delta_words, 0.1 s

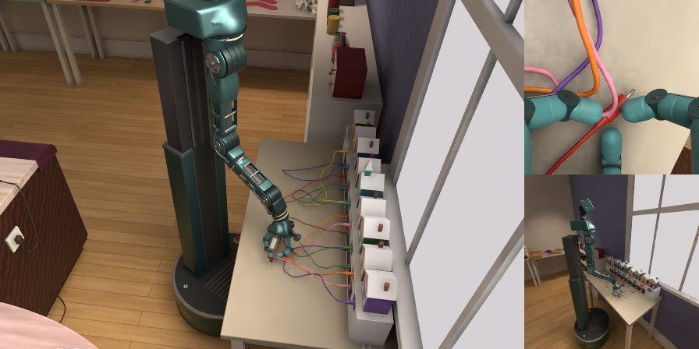R 64 1300 962, -23 83 -51, -96 -28 -1, 20, tips 0 -18 136, 16 9 137, -17 10 136. Base. Camera 1309, 1 67 74, 100 -2 0

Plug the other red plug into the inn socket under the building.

R left 1 down 1 tipaway 0 close 2t500501501i497498500m502499500 B500500500
